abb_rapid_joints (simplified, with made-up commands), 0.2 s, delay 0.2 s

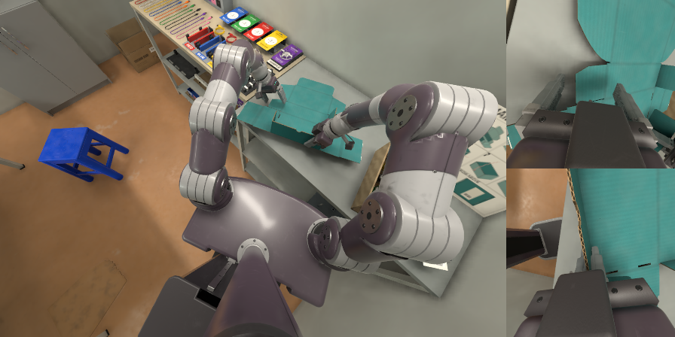R joints -9 13 41 94 37 34 -112, 418 -53 84, 1 34 -94, 100 -1 1, 7. L joints 9 55 16 59 37 52 -36, 609 168 50, 14 -46 -88, -9 -89 45, 94. Torso joints 721. Base. Camera -4 23 711, 33 14 -93, 39 -92 0
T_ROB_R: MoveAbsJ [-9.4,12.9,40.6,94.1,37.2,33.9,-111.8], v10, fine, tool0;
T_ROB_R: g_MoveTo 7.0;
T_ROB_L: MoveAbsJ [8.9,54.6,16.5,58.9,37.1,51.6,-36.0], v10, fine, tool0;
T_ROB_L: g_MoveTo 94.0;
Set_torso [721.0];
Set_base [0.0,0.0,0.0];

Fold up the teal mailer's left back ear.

T_ROB_R: MoveAbsJ [-9.4,13.8,41.6,93.4,38.2,33.2,-113.1], v60, fine, tool0;
T_ROB_R: g_MoveTo 0.3;
T_ROB_L: MoveAbsJ [5.0,50.9,19.0,62.7,40.2,47.3,-35.8], v150, fine, tool0;
Set_base [0.0,0.1,0.0];
